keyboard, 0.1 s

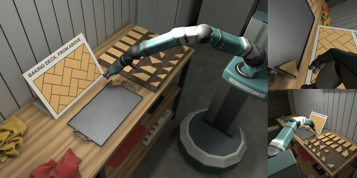R -105 1044 1010, -23 88 41, -85 2 -53, 42, tips 15 18 124, 21 75 126, 4 75 125. Base. Camera 1114, 2 76 65, 100 -3 0

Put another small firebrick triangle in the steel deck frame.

> w1 x1 thumb 0 1 0 index 0 -1 0
